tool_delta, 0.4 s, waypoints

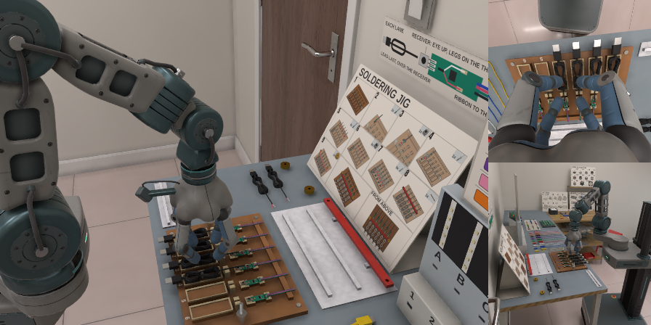R -83 579 624, 0 100 0, 57 0 82, 41, tips 0 -30 158, 31 0 157, 0 30 158, -30 0 158. Base. Camera 1459, -1 53 85, 100 2 0

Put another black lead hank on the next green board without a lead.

R526599498500500556501t500500500i500500500m500500500r500500500 B500500500
